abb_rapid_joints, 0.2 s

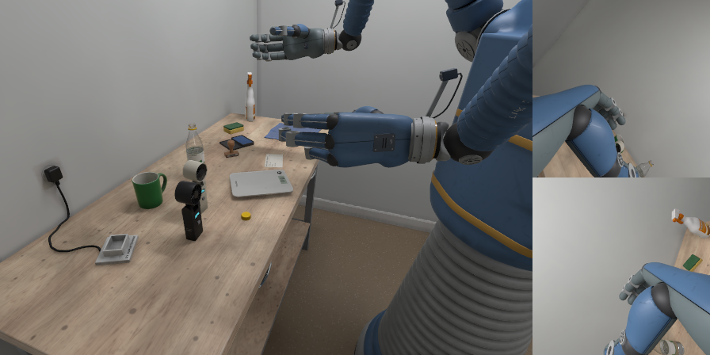R joints 142 4 -42 133 -28 81 134, 662 -556 1394, 90 43 9, 44 -84 -31, 107, tips 27 9 198, 37 140 200, 7 143 200, -22 143 194. L joints 120 17 34 136 -12 81 43, 622 -24 1258, 46 -87 -19, -89 -46 -4, 97, tips 27 -7 198, 41 -129 200, 11 -132 200, -18 -65 107. Torso joints 427. Camera 798 615 1486, -11 -86 -50, -99 12 1
T_ROB_R: MoveAbsJ [142.0,4.1,-41.8,132.6,-28.0,80.5,134.0], vmax, fine, tool0;
T_ROB_R: g_MoveTo 107.3;
T_ROB_R: Set_thumb [26.7,8.5,198.2];
T_ROB_R: Set_index [36.9,140.4,199.9];
T_ROB_R: Set_middle [7.1,143.1,199.6];
T_ROB_R: Set_ring [-21.9,143.2,193.7];
T_ROB_L: MoveAbsJ [119.7,17.5,33.7,135.8,-12.1,81.3,43.0], vmax, fine, tool0;
T_ROB_L: g_MoveTo 97.4;
T_ROB_L: Set_thumb [26.7,-7.4,198.2];
T_ROB_L: Set_index [41.2,-129.2,199.7];
T_ROB_L: Set_middle [10.8,-132.3,199.6];
T_ROB_L: Set_ring [-18.2,-64.5,106.5];
Set_torso [426.7];

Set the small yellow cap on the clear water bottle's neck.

T_ROB_R: MoveAbsJ [135.8,6.4,-40.9,126.2,-28.0,80.7,132.0], vmax, fine, tool0;
T_ROB_R: Set_thumb [26.7,7.5,198.2];
T_ROB_R: Set_index [36.9,141.4,199.9];
T_ROB_R: Set_middle [7.1,142.3,199.6];
T_ROB_R: Set_ring [-21.9,142.6,193.7];
T_ROB_L: MoveAbsJ [119.8,7.3,39.1,129.2,5.6,79.1,36.1], vmax, fine, tool0;
T_ROB_L: g_MoveTo 77.0;
T_ROB_L: Set_thumb [26.8,-18.4,198.2];
T_ROB_L: Set_index [41.2,-117.2,199.8];
T_ROB_L: Set_middle [10.8,-120.3,199.6];
T_ROB_L: Set_ring [-18.0,-64.3,107.2];
